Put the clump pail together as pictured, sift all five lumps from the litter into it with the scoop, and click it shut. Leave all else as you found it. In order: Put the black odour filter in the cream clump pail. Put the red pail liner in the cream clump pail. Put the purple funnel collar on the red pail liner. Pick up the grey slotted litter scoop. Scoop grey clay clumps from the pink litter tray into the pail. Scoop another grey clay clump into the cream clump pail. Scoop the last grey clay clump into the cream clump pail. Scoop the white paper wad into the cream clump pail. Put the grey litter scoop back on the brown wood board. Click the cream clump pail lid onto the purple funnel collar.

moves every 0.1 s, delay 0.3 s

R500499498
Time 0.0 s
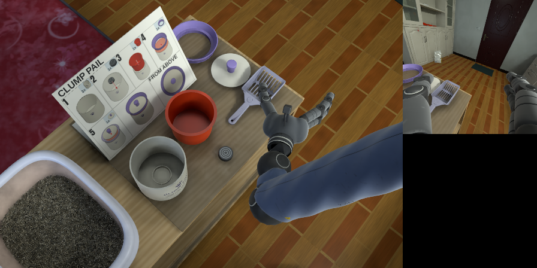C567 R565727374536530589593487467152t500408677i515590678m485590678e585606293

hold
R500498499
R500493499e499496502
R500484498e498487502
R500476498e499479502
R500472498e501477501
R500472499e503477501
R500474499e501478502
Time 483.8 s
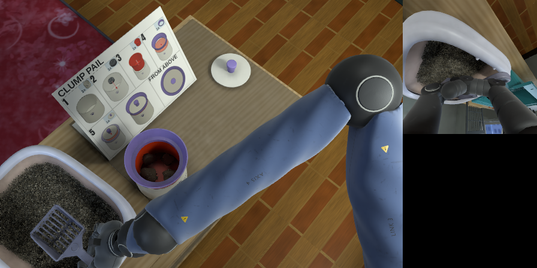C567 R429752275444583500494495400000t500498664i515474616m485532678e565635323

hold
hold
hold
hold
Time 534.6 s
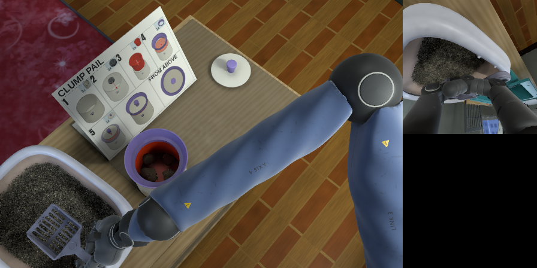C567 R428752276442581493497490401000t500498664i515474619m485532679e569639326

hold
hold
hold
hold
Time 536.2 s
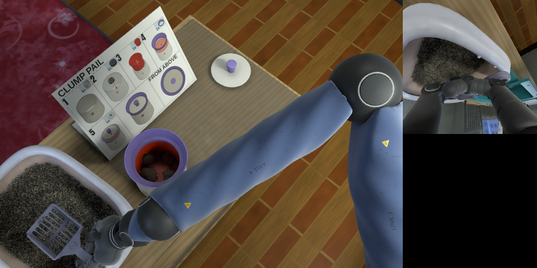C567 R428752276442581493497490401000t500498664i515474619m485532679e569639326

hold
hold
hold
hold
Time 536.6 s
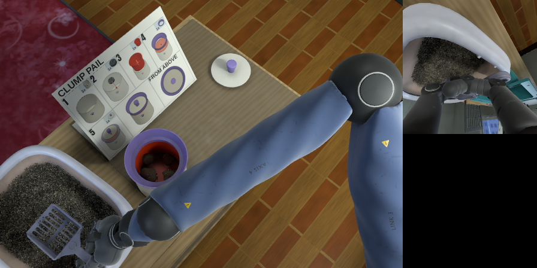C567 R428752276442581493497490401000t500498664i515474619m485532679e569639326

hold
hold
hold
hold
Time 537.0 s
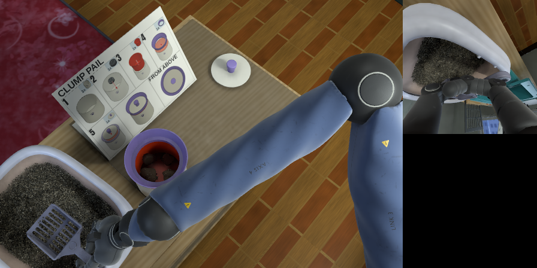C567 R428752276442581493497490401000t500498664i515474619m485532679e569639326

hold
hold
hold
hold
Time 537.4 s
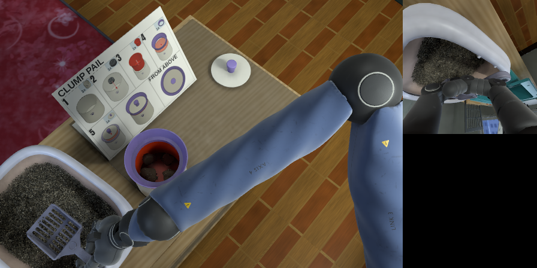C567 R428752276442581493497490401000t500498664i515474619m485532679e569639326

hold
hold
hold
hold
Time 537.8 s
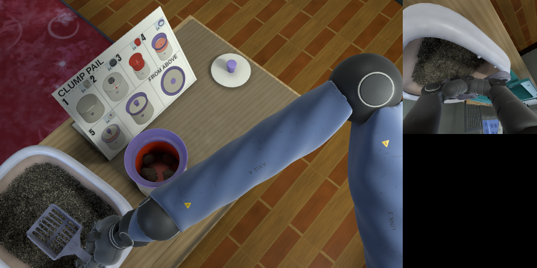C567 R428752276442581493497490401000t500498664i515474619m485532679e569639326

hold
hold
hold
hold
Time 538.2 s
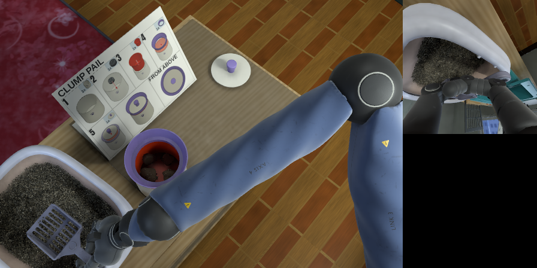C567 R428752276442581493497490401000t500498664i515474619m485532679e569639326

hold
hold
hold
hold
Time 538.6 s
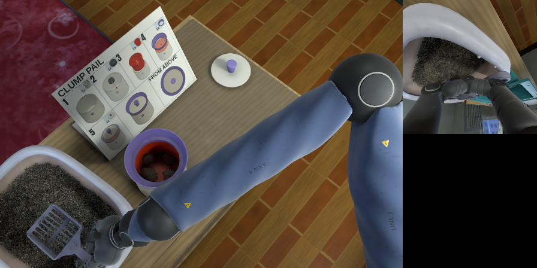C567 R428752276442581493497490401000t500498664i515474619m485532679e569639326

hold
hold
hold
hold
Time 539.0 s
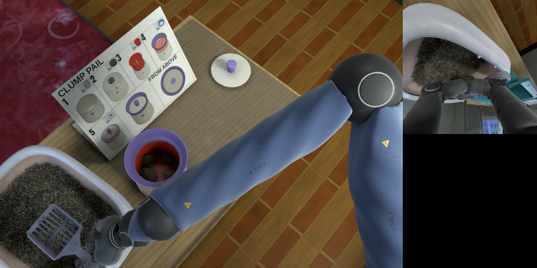C567 R428752276442581493497490401000t500498664i515474619m485532679e569639326

hold
hold
hold
hold
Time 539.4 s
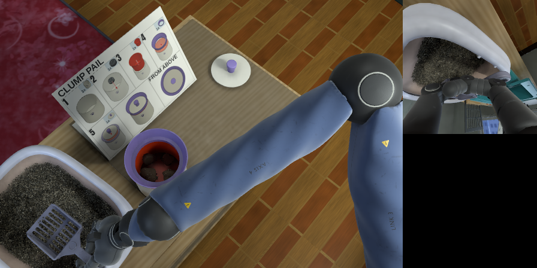C567 R428752276442581493497490401000t500498664i515474619m485532679e569639326

hold
hold
hold
hold
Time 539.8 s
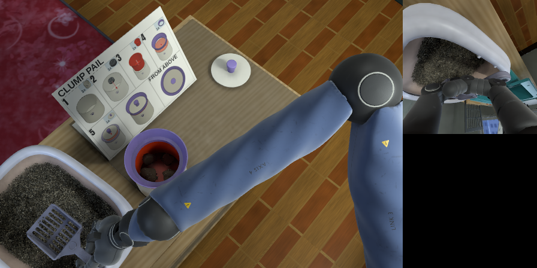C567 R428752276442581493497490401000t500498664i515474619m485532679e569639326

hold
hold
hold
hold
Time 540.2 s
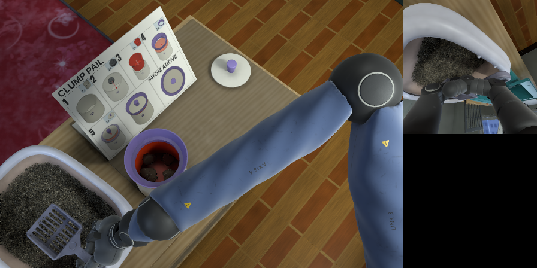C567 R428752276442581493497490401000t500498664i515474619m485532679e569639326

hold
hold
hold
hold
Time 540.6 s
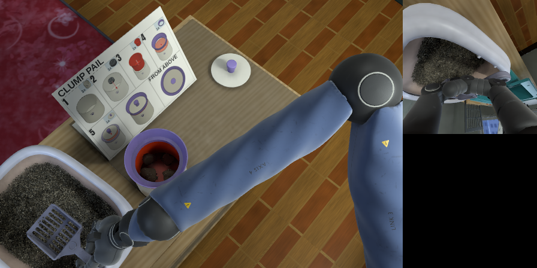C567 R428752276442581493497490401000t500498664i515474619m485532679e569639326

hold
hold
hold
hold
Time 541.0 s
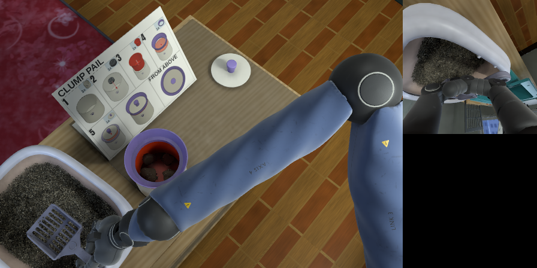C567 R428752276442581493497490401000t500498664i515474619m485532679e569639326

hold
hold
hold
hold
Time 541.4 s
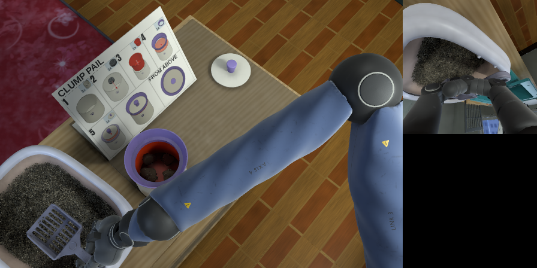C567 R428752276442581493497490401000t500498664i515474619m485532679e569639326

hold
hold
hold
hold
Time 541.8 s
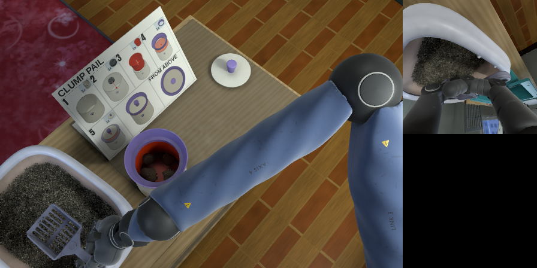C567 R428752276442581493497490401000t500498664i515474619m485532679e569639326

hold
hold
hold
hold
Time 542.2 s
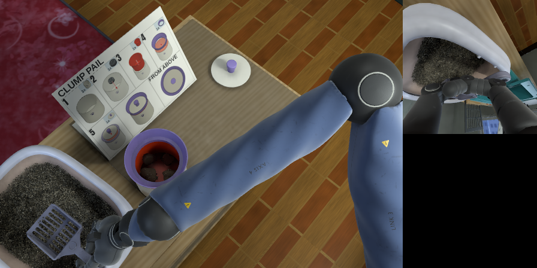C567 R428752276442581493497490401000t500498664i515474619m485532679e569639326

hold
hold
hold
hold
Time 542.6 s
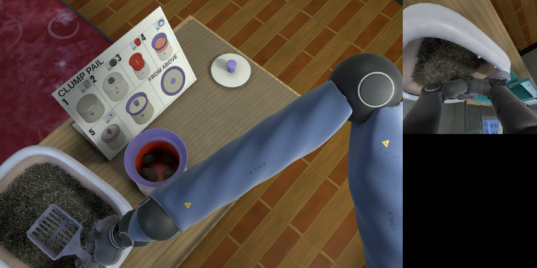C567 R428752276442581493497490401000t500498664i515474619m485532679e569639326

hold
hold
hold
hold
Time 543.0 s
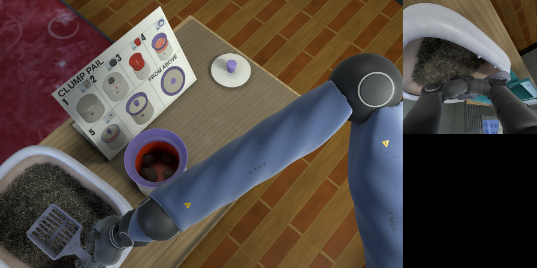C567 R428752276442581493497490401000t500498664i515474619m485532679e569639326

hold
hold
hold
hold
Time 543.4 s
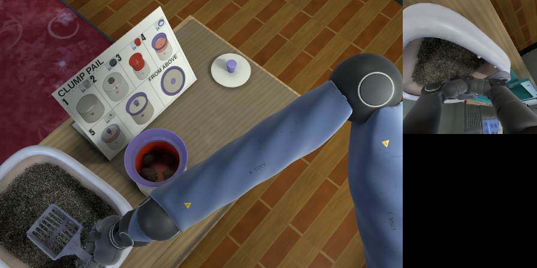C567 R428752276442581493497490401000t500498664i515474619m485532679e569639326

hold
hold
hold
hold
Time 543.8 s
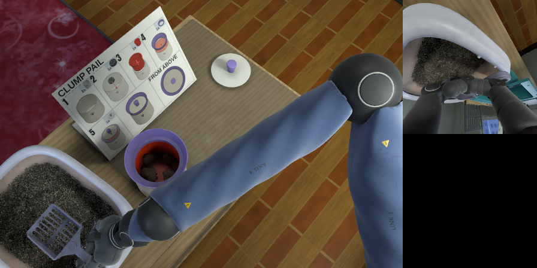C567 R428752276442581493497490401000t500498664i515474619m485532679e569639326

hold
hold
hold
hold
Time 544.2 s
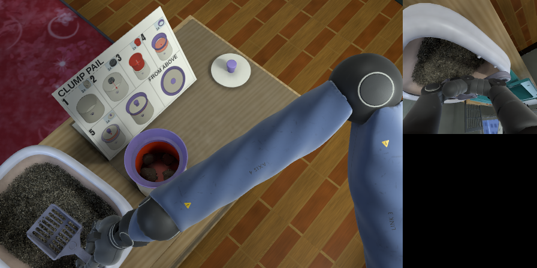C567 R428752276442581493497490401000t500498664i515474619m485532679e569639326

hold
hold
hold
hold
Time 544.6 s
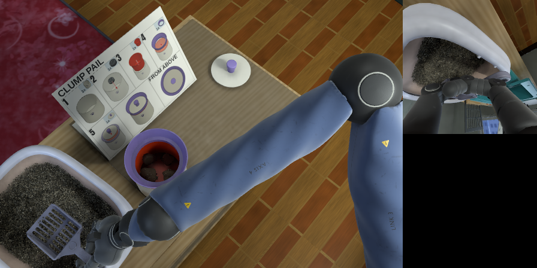C567 R428752276442581493497490401000t500498664i515474619m485532679e569639326

hold
hold
hold
hold
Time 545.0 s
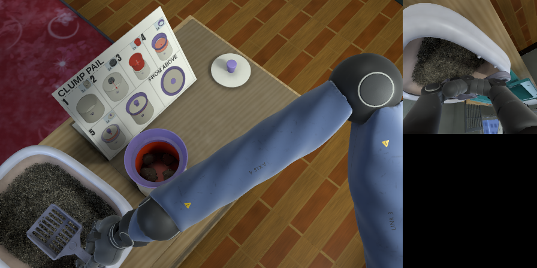C567 R428752276442581493497490401000t500498664i515474619m485532679e569639326

hold
hold
hold
hold
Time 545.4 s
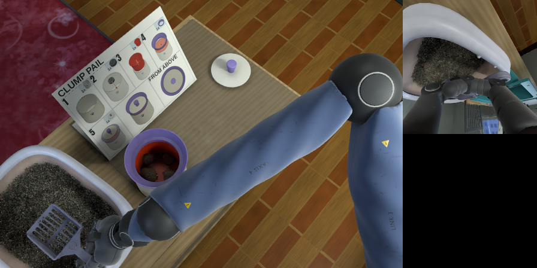C567 R428752276442581493497490401000t500498664i515474619m485532679e569639326

hold
hold
hold
hold
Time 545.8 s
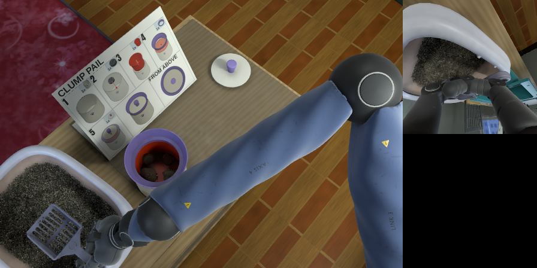C567 R428752276442581493497490401000t500498664i515474619m485532679e569639326

hold
hold
hold
hold
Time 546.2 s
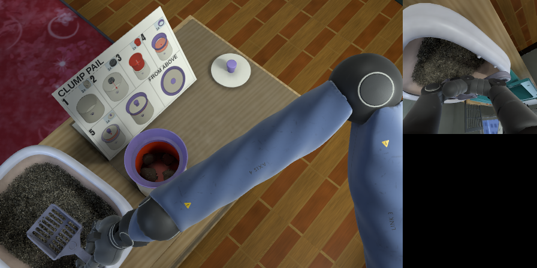C567 R428752276442581493497490401000t500498664i515474619m485532679e569639326

hold
hold
hold
hold
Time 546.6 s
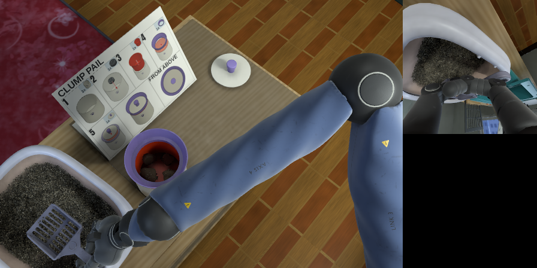C567 R428752276442581493497490401000t500498664i515474619m485532679e569639326

hold
hold
hold
hold
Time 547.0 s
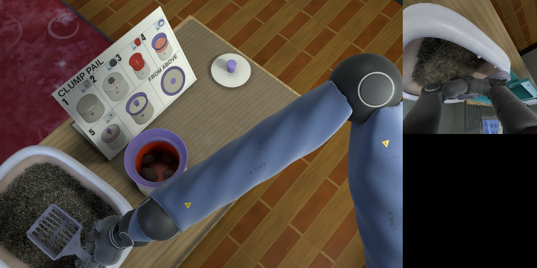C567 R428752276442581493497490401000t500498664i515474619m485532679e569639326

hold
hold
hold
hold
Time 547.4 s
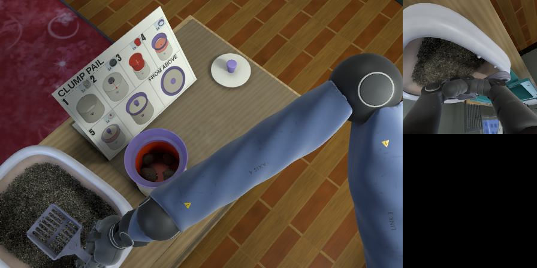C567 R428752276442581493497490401000t500498664i515474619m485532679e569639326

hold
hold
hold
hold
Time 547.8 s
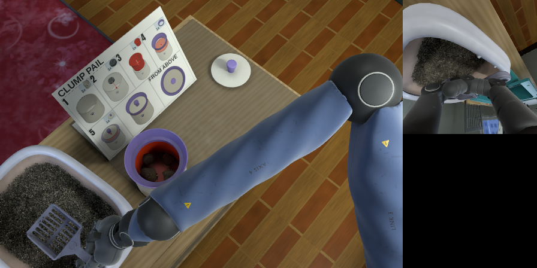C567 R428752276442581493497490401000t500498664i515474619m485532679e569639326

hold
hold
hold
hold
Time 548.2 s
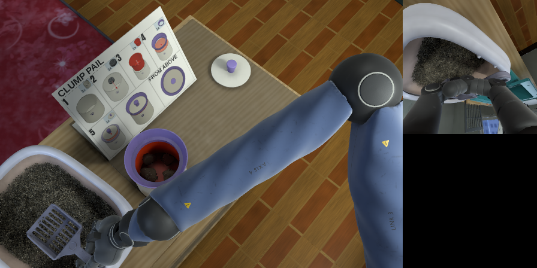C567 R428752276442581493497490401000t500498664i515474619m485532679e569639326

R489494502496499494500
R479488506492497487500
R473485508491497484500
R474486508491497484500e465496485
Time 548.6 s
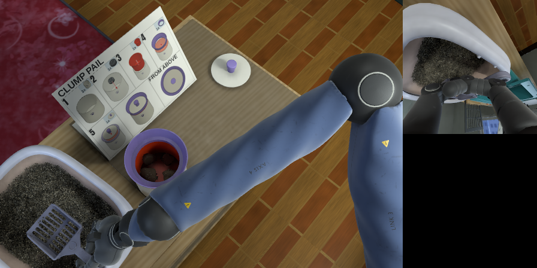C567 R428752276443582493497490401000t500498664i515474619m485532679e569639326

R474486508490497484500e461498483
R475486508490497484500
R475486508491498484500
R474486507491498485500
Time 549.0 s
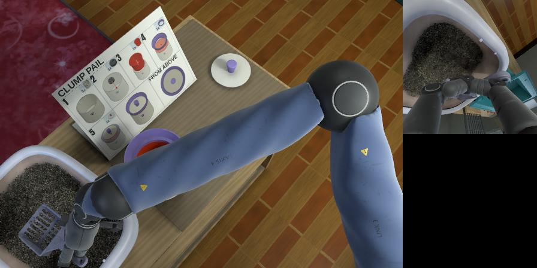C567 R417747280462590479498476403000t500498664i515474619m485532679e557638322

R473487506491497485500
R474488507491497484500
R476489506491498485500
R478490506492498487500
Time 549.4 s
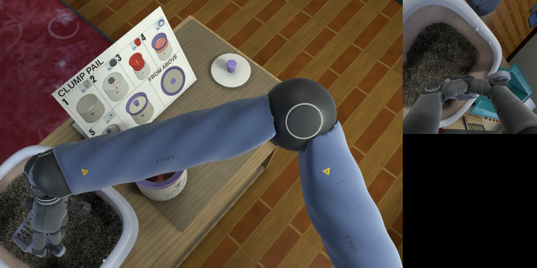C567 R406741285486592462494461408000t500498664i515474619m485532679e533638310

R480494505493498489500e440516454
R481501503495497490500e442521454
R484512500497497494500e455524467
R490523498500497498500
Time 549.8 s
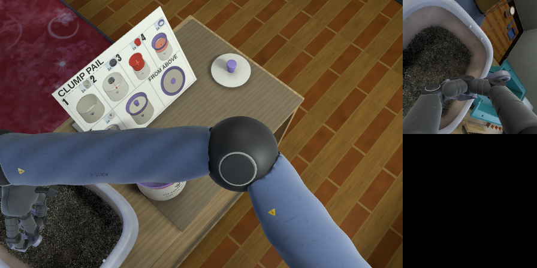C567 R398737287503587452489452413000t500498664i515474619m485532679e515640298

R496531497502498502500
R499531498503498505500
R501528499504499507500
R501526498505500509500
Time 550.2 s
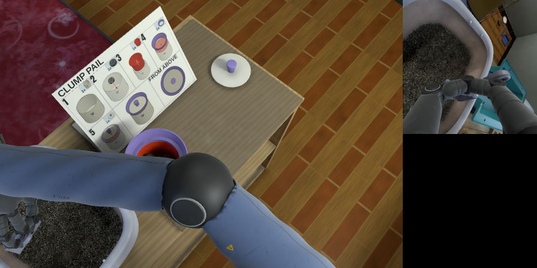C567 R392744288511585448489450414000t500498664i515474619m485532679e498647286

R502523499505501510500
R503523499505501510500
R502522501505500510500
R500522502505500511500
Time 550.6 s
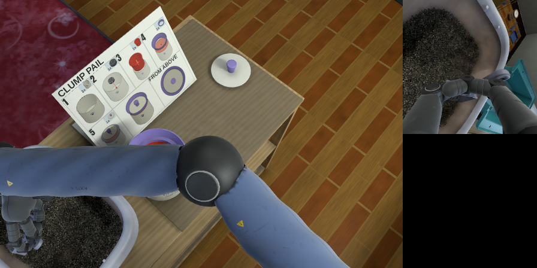C567 R392756287503588454495454412000t500498664i515474619m485532679e503652295

R500520505506501512500
R499518509507501513500
R499516511506500513500
R498515513506500512500e521510520
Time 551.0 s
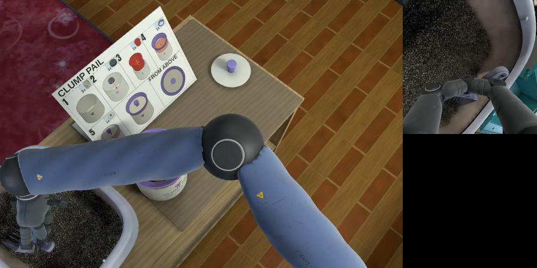C567 R392766288490591460501460408000t500498664i515474619m485532679e513657308

R498512514505501511500e518509517
R498510513505501510500
R499509509506501511500
R501507503507501514500
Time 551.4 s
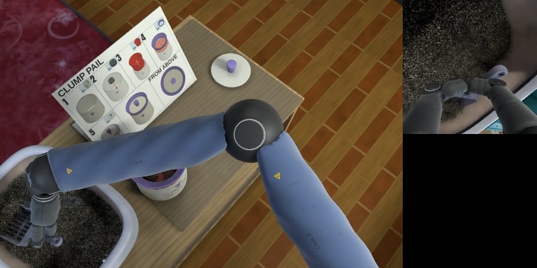C567 R391774294472591469508470405000t500498664i515474619m485533679e525661319

R502507498508500517500
R501508497509500517500
R499509497509501517500e521514516
R498510498508501517500e519517515
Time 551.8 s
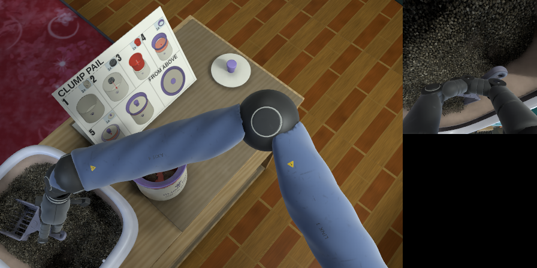C567 R391778297456587478513482403000t500498664i515474619m485533679e535665326

R497510500508500518500e517521515
R495507503508500518500
R497498502507502514500
R502489500505503509500
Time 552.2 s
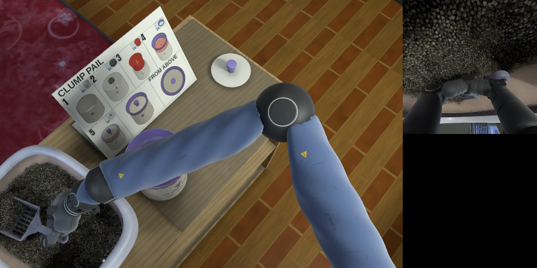C567 R390782297436576488515497401000t500498664i515474619m485532679e543670332

R507480497502504505500
R513476496500505501500
R517474494499505499500e513481499
R519474491499504497500e512478497
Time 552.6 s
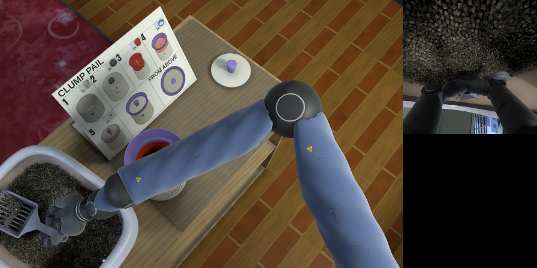C567 R389780298426567495512507401000t500498664i515474619m485532679e547673334

R521474489498504497500e513479497
R524475488498504497500e515480498
R526476487498503497500e516479497
R526476485498503496500
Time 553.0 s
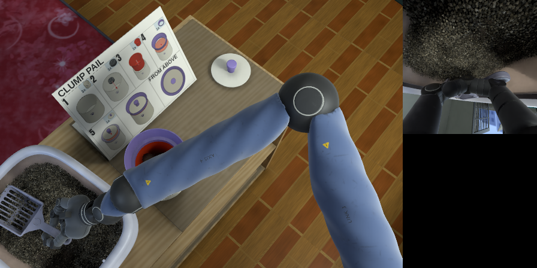C567 R398768295427568500505504400000t500498664i515474619m485532679e554663333

R526477485498503496500
R526480484499503497500
R527484482499502498500e516485498
R528487480499501498500e515486497
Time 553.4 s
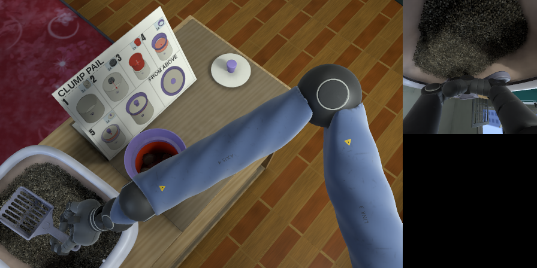C567 R409758290430571501500501400000t500498664i515474619m485532679e561654332

R528490478499500498500e515489498
R528492477e515491499
R522494482
R511496490
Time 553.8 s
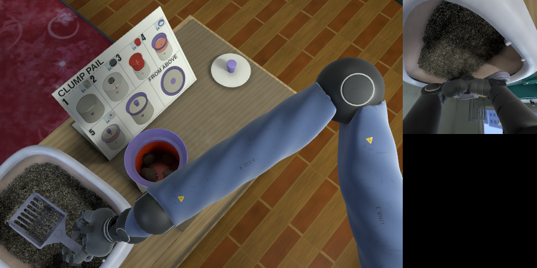C567 R421753282431573501498500400000t500498664i515474619m485532679e568647330

hold
hold
R500499499500500499500
hold
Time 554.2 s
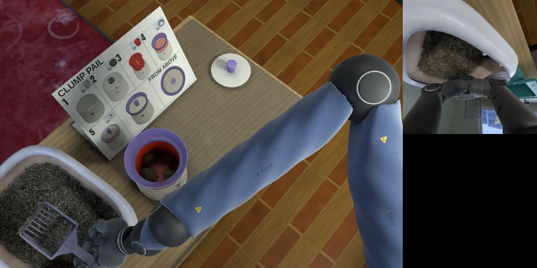C567 R426751278432573501498500400000t500498664i515474619m485532679e570645330

hold
hold
hold
R492499489
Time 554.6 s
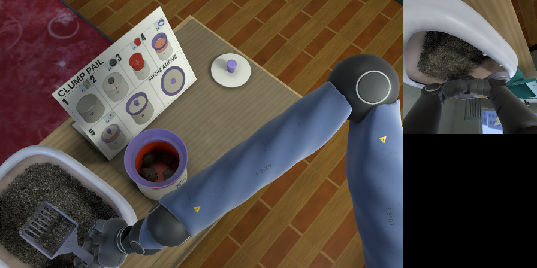C567 R427751278433574501498500400000t500498664i515474619m485532679e570645330

R489499484
R506499506500500499500e512504505
R524498529499500499500e541508514
R510498507497500498500e512502504
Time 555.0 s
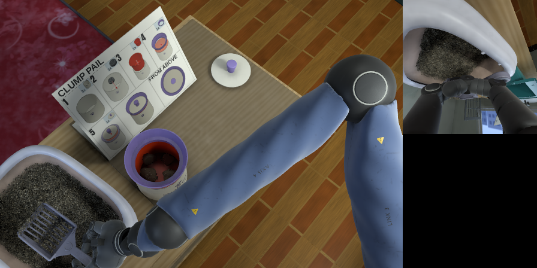C567 R424752275433574501498499400000t500498664i515474619m485532679e566644328

R478499465496499496500e459493486
R481501472497499494500
R516501518497500494500
R530498534497501496500e543509515
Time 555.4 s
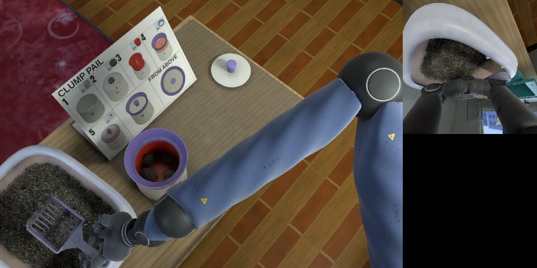C567 R428751278434575498498496400000t500498664i515474619m485532679e574645331

R501498494497500497500e491499496
R473499461498499496500e454492484
R490501488e490499498
R524500533e543509516
